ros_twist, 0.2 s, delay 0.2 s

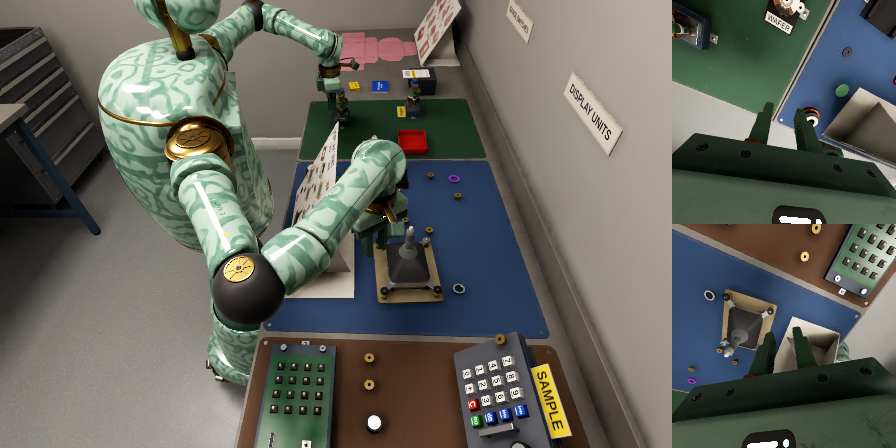R 340 -371 252, 0 0 -100, -95 -31 0, 25. L 400 301 191, 0 0 -100, -7 -100 0, 30. Base. Camera 176 -861 848, 12 69 -71, 97 -23 -5

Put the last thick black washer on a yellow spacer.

right_twist: {linear: {x: 0.000, y: 0.000, z: 0.000}, angular: {x: 0.00, y: 0.00, z: 0.00}}
right_gripper: {position: 0.025}
left_twist: {linear: {x: 0.000, y: 0.000, z: 0.000}, angular: {x: 0.00, y: 0.00, z: 0.00}}
left_gripper: {position: 0.030}
cmd_vel: {linear: {x: -0.003, y: -0.006}, angular: {z: 0.60}}
